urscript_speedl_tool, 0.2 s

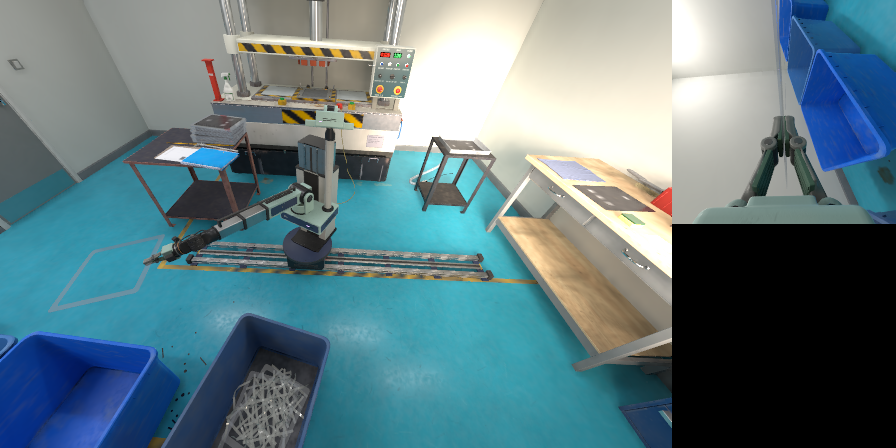R -857 916 652, -89 20 -40, 18 98 7, 0. Base. Camera 1744, 3 69 72, 100 -5 0

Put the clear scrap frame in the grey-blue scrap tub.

speedl(in_tool([-0.032, 0.011, -0.004, -0.01, -0.05, 0.01]), a=5)
rq_move(255)
set_base([0.000, 0.000, 0.00])
